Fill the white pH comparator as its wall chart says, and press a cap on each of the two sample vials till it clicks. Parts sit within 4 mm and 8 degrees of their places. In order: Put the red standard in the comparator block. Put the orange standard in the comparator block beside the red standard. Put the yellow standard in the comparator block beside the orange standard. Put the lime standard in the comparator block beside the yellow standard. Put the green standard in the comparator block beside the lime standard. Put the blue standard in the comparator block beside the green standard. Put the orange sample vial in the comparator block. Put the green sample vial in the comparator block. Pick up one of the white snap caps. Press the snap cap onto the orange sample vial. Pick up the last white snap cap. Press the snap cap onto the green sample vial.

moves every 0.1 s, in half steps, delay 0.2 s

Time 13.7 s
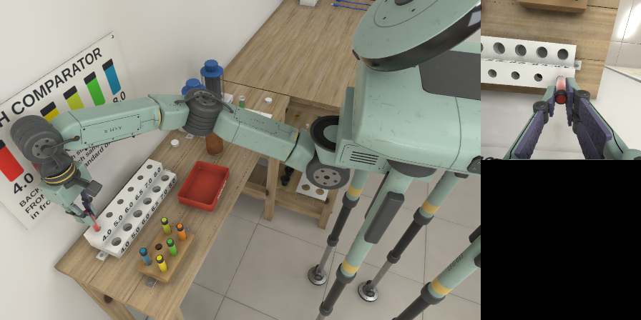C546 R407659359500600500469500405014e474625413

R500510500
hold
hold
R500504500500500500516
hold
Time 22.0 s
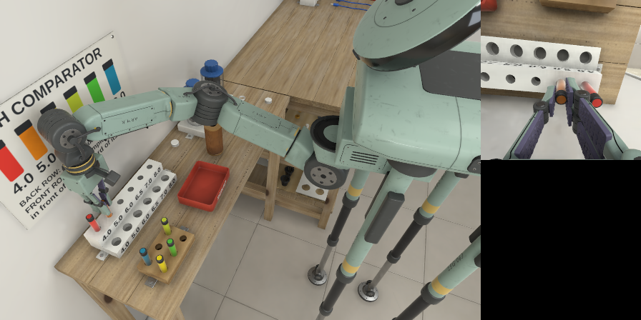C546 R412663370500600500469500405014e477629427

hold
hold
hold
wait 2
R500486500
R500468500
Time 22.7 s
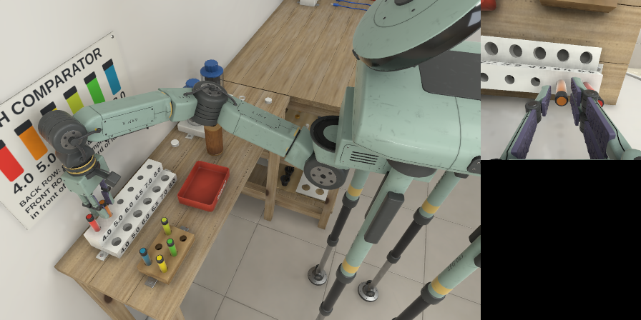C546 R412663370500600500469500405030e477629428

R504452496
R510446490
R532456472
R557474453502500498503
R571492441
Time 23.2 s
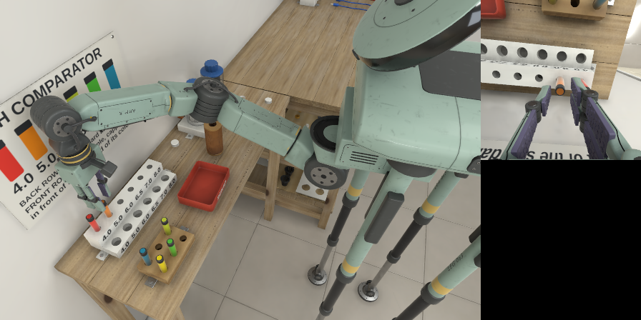C546 R414653368500600499469499405030e478624425

R577502435
R579512435
R575516437
R577518435
R573520437
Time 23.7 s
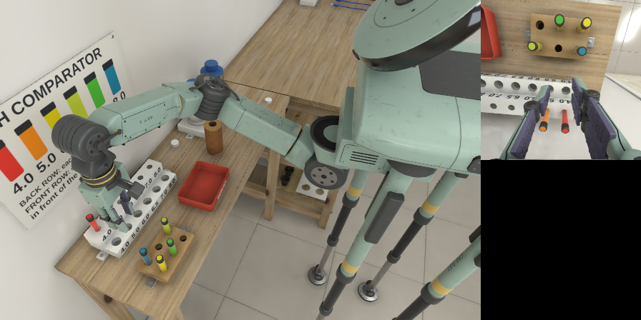C546 R434652352500600501469501405033e478622424

R563520447
R550518457
R534516472
R520514482
R508510492
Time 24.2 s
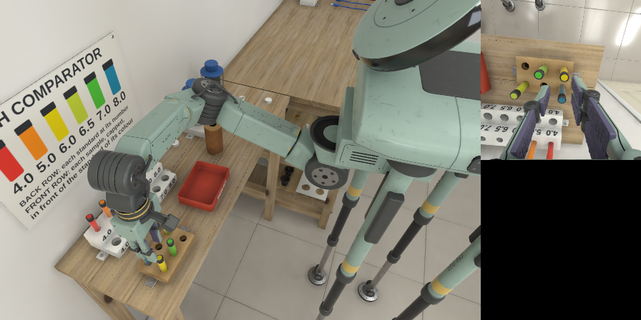C546 R451657337500600501469501405033e477622420

hold
hold
hold
R500512500
R500528500
R500540500
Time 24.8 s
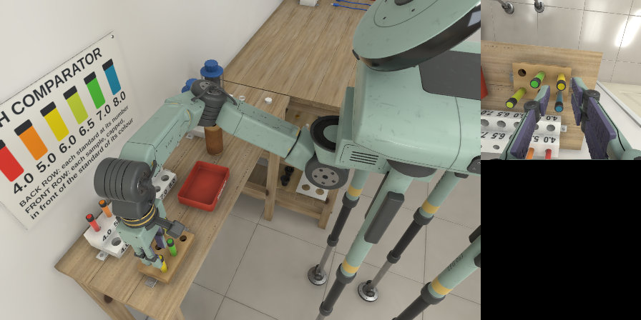C546 R452659336500600500469500405033e476623419

R500542500
R500534500
R500522500
R500510500
hold
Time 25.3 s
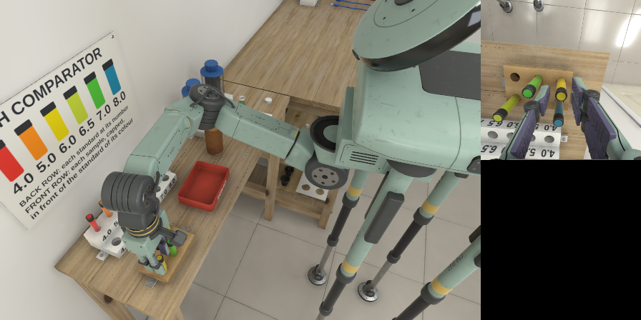C546 R452668336500600500469501405033e475627421

hold
R500500500500500500467
hold
hold
hold
hold
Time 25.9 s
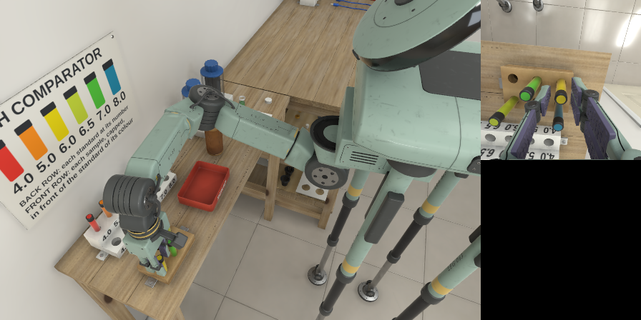C546 R452670336500600500469500405028e475628421

hold
hold
hold
hold
hold
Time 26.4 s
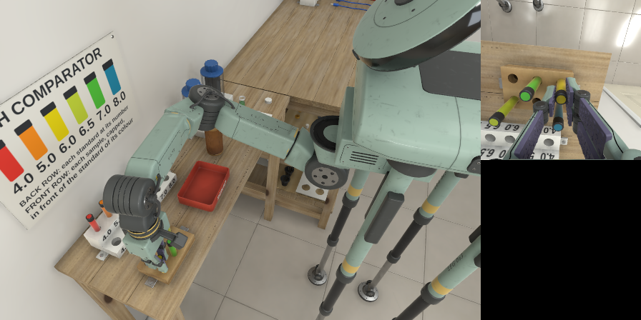C546 R452670336500600500469500405014e475628421

R500482500
R500462500
R500442502
R496432510
R484438538
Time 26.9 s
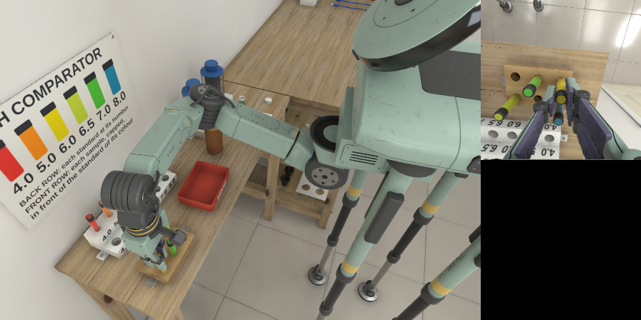C546 R452666336500600500469500405014e476626420

R469456570500500500500
R455472590
R447484591
R439494591
R433500589
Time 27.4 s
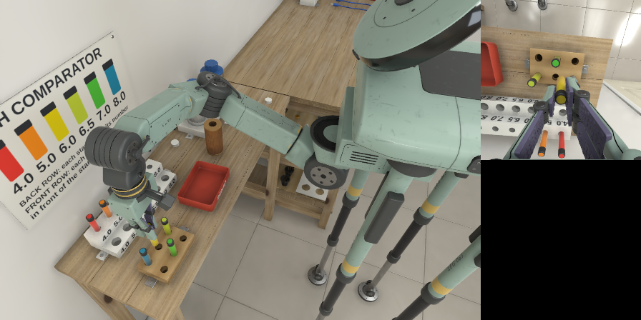C546 R446652349500600500469500405014e480621427

R427502583
R423502577
R427506563
R435508549
R454510532
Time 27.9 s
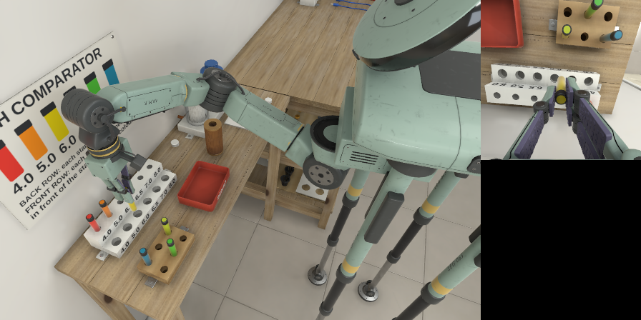C546 R428651372501600500469500405014e482624436

R474512516
R486512506e504496502
R494510502500500502500e506490504
R500506500e506492504
hold
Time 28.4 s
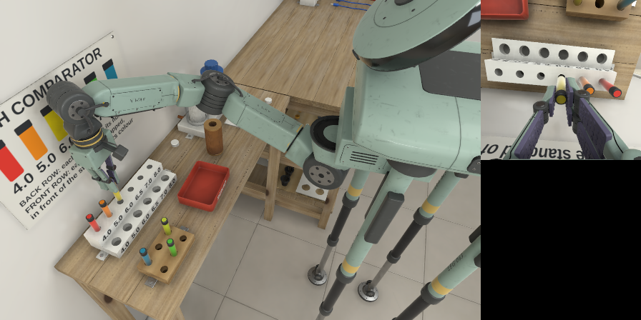C546 R417654381501600500469500405014e481625434

hold
hold
R500504498
R500510498
R500518498
R502524500
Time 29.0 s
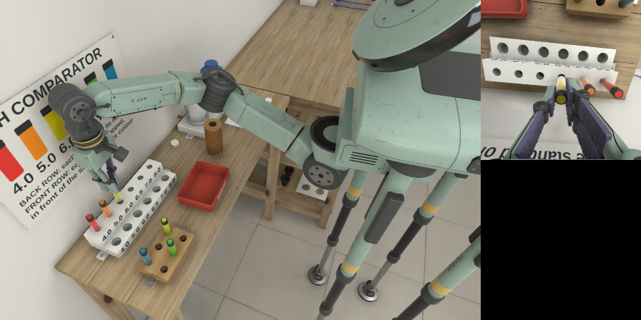C546 R417655381500600500469500405014e482624435

R502528500
R500528500
R500520500
R500510500
hold
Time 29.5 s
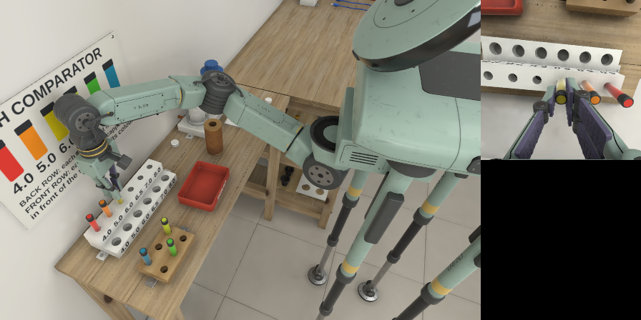C546 R417662380500600500469500405014e482627437

hold
R500502500500500500516
hold
hold
hold
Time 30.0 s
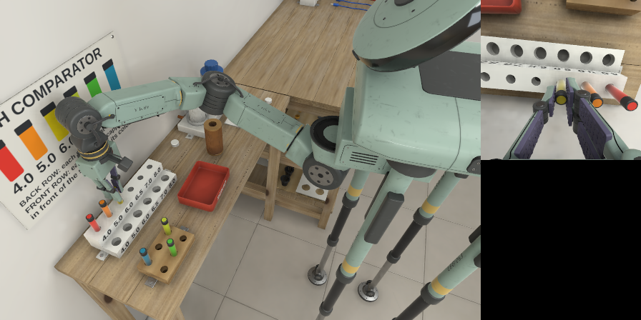C546 R417663380500600500469500405017e482628437

hold
hold
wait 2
R500486500
R500472500
R506456496
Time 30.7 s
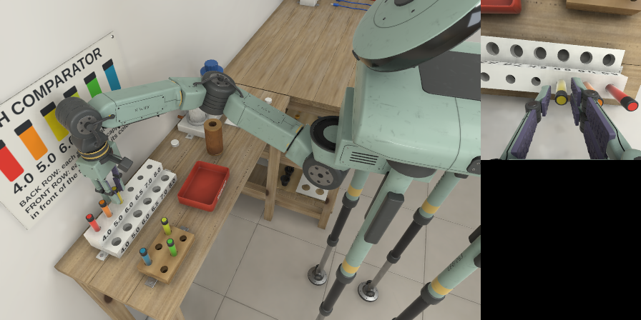C546 R417663380500600500469500405030e482628437

R518448490
R540458476
R562480463500500500503
R576500457500500500503
R580510455500500498503
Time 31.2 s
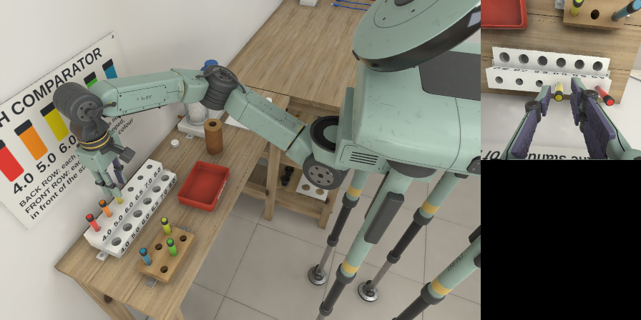C546 R423652377500600500469500405030e483622436

R580516455
R578518455
R566518461
R554518469
R534520480
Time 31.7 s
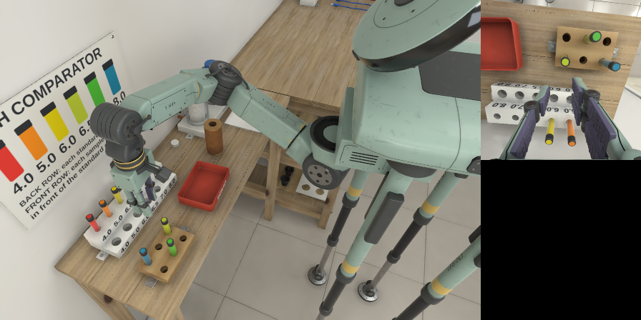C546 R444655365499600501469500405033e486622440

R518518490
R508510496
hold
R500500500
hold
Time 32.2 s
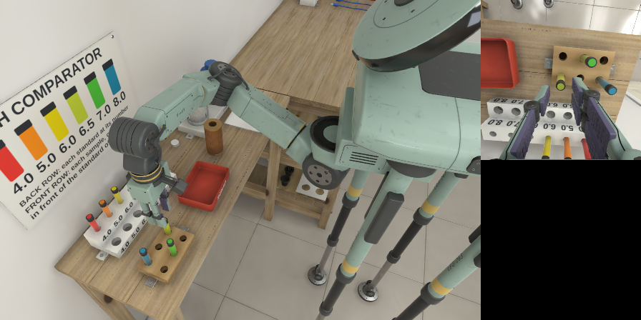C546 R451659361500600500469500405033e486622440

R500504502
R498514502
R498528500
R500540500
R500544500
R500536500
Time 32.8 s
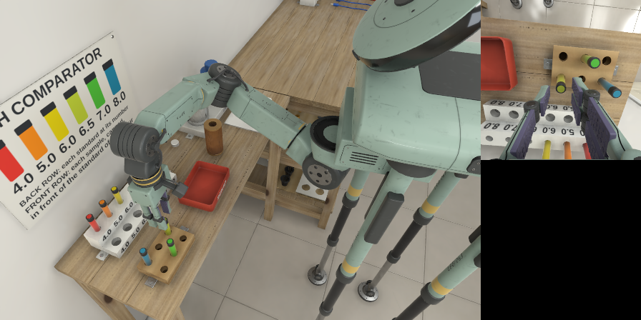C546 R451663361500600500469500405033e485624441

R500522500
R500510500
hold
hold
R500500500500500500467
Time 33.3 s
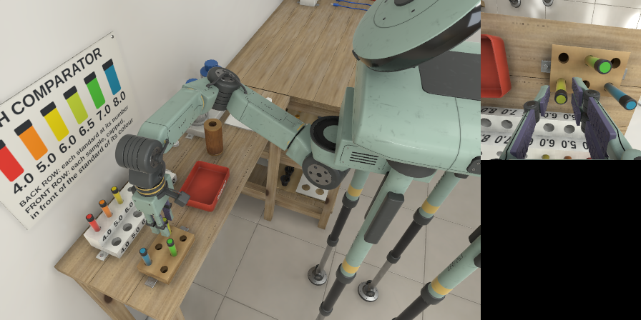C546 R451670361500600500469500405033e485628443

hold
hold
hold
hold
hold
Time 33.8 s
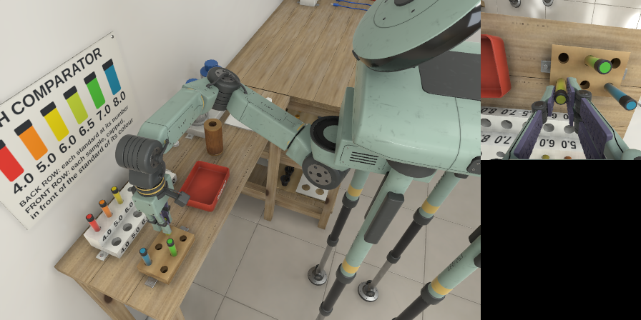C546 R451670361500600500469500405015e485628442

hold
hold
hold
hold
R500484500
R500464500
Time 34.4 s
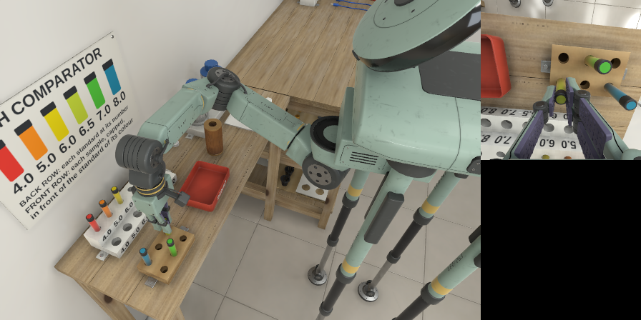C546 R451670361500600500469500405014e485628442

R500442502
R494430506
R474436526
R453452548
R435472563
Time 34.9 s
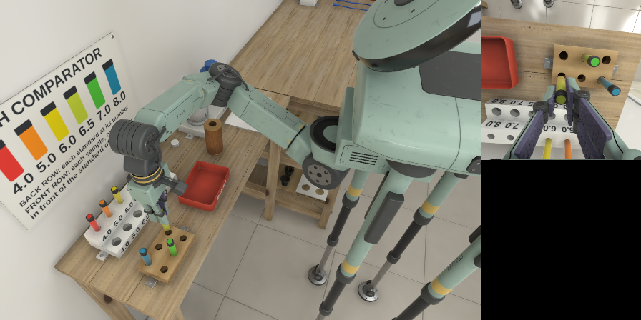C546 R450659362500600500469500405014e486623441

R429488571
R427498575
R427502573
R435506565
R447510553
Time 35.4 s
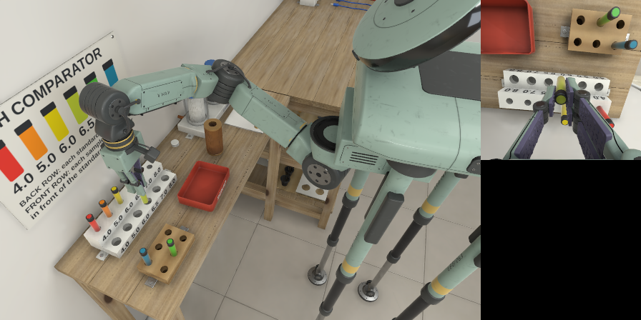C546 R434651378501600500469500405014e487623443

R464512538
R478514522
R490514508
R496510502
R500506500
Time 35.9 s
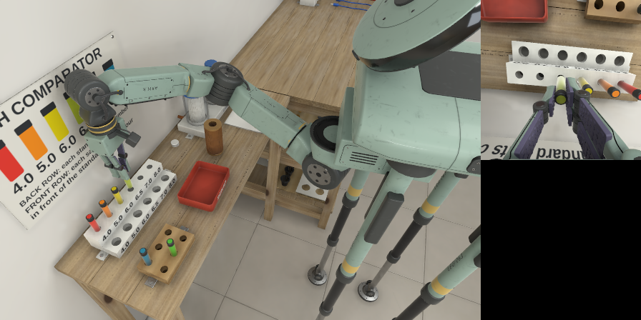C546 R421654391501600500469500405014e487625444

hold
hold
hold
R500504498e504494502
R502510498e506490504
R502516500e508490506
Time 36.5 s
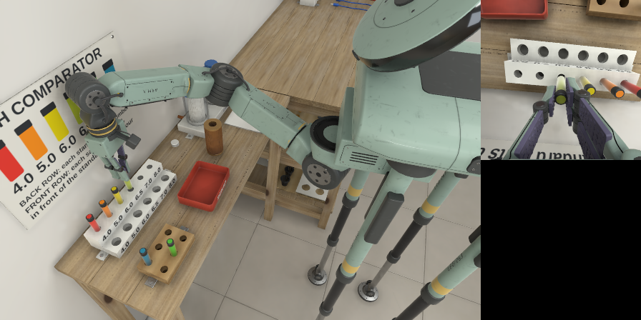C546 R421655391500600500469500405014e487626444

R500522500e508496508
R500528500e504504508
R500528500
R500520500
R500510500
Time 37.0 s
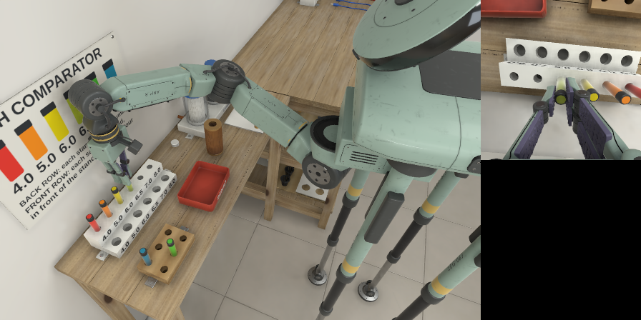C546 R421660391500600500469500405014e488624446

hold
hold
R500502500500500500516
hold
hold
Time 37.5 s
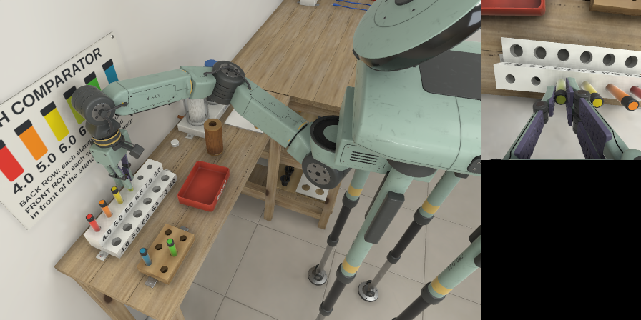C546 R421663391500600500469500405014e488626446

hold
hold
hold
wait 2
R500484500
R500466500
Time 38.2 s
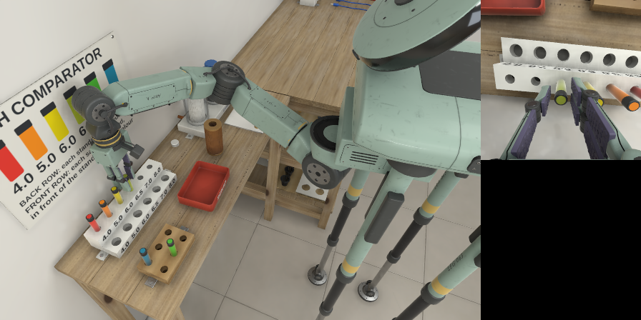C546 R421663391500600500469500405030e488626447

R506450496
R518444488
R544456468
R567476449
R577494435
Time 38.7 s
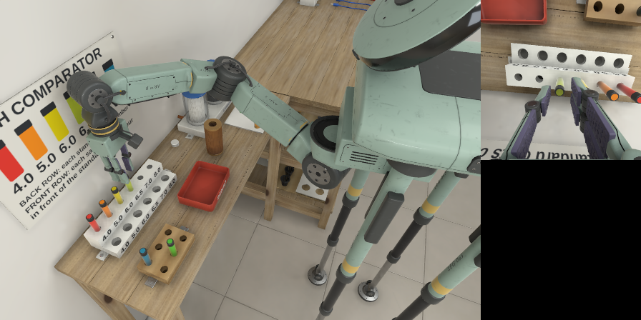C546 R424653389500600500469500405030e489621444

R577504427
R573512419
R569516415
R561518411498500498500
R553520411
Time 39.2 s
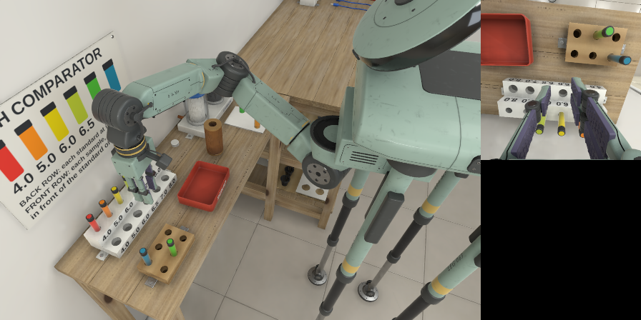C546 R444652370499600501469501405030e490617444

R543520416
R533518432
R521518452
R510514472
R504508486
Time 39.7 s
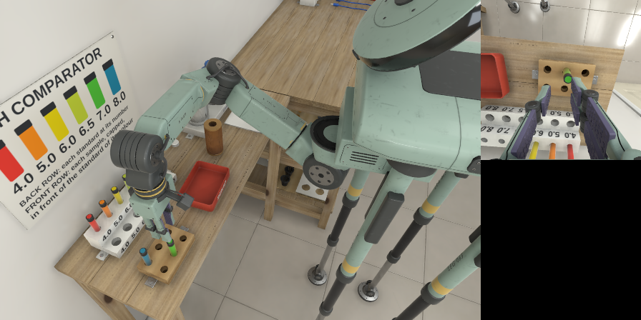C546 R456658349500600500469500405030e485616433

hold
hold
hold
R500514500
R500530500e500506506
R500542502
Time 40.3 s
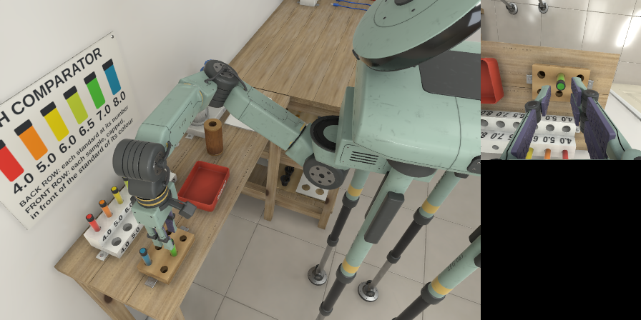C546 R457659346500600500469500405030e484616431

R500544500
R500534500
R500522500
R500510500
R500504500
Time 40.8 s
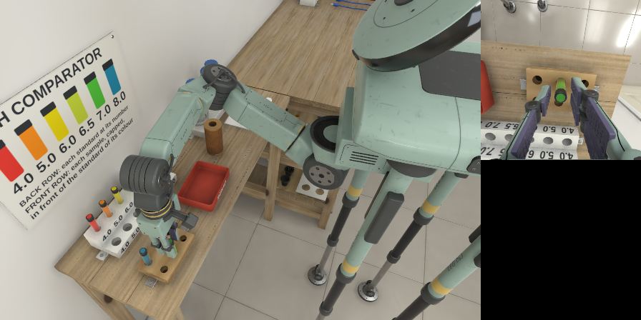C546 R457669346500600500469500405030e483619432

hold
R500500500500500500470
hold
hold
hold
hold
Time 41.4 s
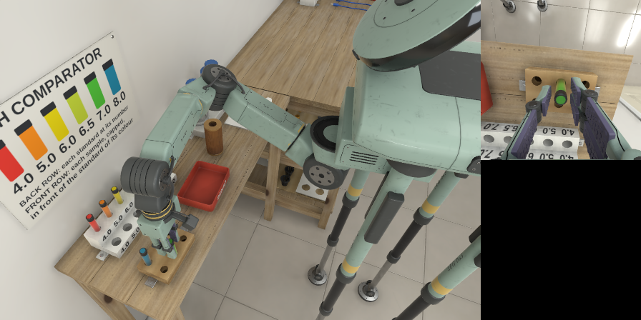C546 R457670346500600500469500405026e482620432

hold
hold
hold
hold
hold
